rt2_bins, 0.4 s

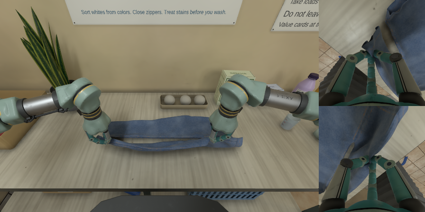R 448 -223 967, 0 0 -100, -99 -12 0, 0, tips 0 -13 146, 6 -1 147, -3 4 146. L 451 224 953, 0 0 -100, 100 -8 0, 0, tips 0 11 146, 5 -5 146, -4 -4 147. Base. Head 0 42. Camera 110 0 1450, 74 0 -67, 0 -100 0

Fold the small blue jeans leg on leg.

0 151 130 139 128 128 121 178 128 128 128 128 128 128 128 128 128 148 129 136 128 129 132 180 128 128 128 128 128 128 128 128 128 128 128 128 128 128
